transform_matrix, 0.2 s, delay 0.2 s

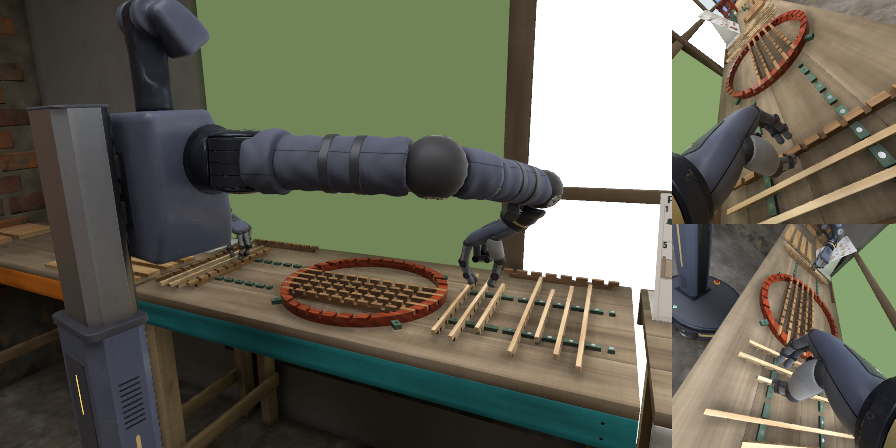R 449 -499 915, 0 0 -100, 0 100 0, 24, tips 15 27 124, 23 67 126, 6 67 126, -10 40 66, -21 39 59. L 463 332 828, 0 0 -100, -17 99 0, 24, tips 15 -27 125, 24 -66 125, 6 -66 125, -9 -40 66, -21 -39 59. Base. Camera -452 -877 1269, 74 63 -23, 64 -77 -4
right matrix: -1.000 0.001 0.000 0.449 0.001 1.000 0.000 -0.499 0.000 0.000 -1.000 0.915; gripper: 0.024; thumb: 0.015 0.027 0.124; index: 0.023 0.067 0.126; middle: 0.006 0.067 0.126; ring: -0.010 0.040 0.066; little: -0.021 0.039 0.059
left matrix: -0.985 -0.172 -0.002 0.463 -0.172 0.985 0.002 0.332 0.001 0.002 -1.000 0.828; gripper: 0.024; thumb: 0.015 -0.027 0.125; index: 0.024 -0.066 0.125; middle: 0.006 -0.066 0.125; ring: -0.009 -0.040 0.066; little: -0.021 -0.039 0.059
base: 0.000 0.000 0.000

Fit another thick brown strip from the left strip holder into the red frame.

right matrix: -1.000 0.001 0.000 0.449 0.001 1.000 -0.001 -0.499 0.000 -0.001 -1.000 0.915; gripper: 0.025; thumb: 0.015 0.027 0.125; index: 0.023 0.066 0.126; ring: -0.010 0.040 0.065
left matrix: -0.985 -0.173 -0.002 0.462 -0.173 0.985 0.003 0.333 0.001 0.003 -1.000 0.809; gripper: 0.008; thumb: 0.015 -0.036 0.125; index: 0.024 -0.058 0.125; middle: 0.006 -0.057 0.125; ring: -0.010 -0.040 0.065
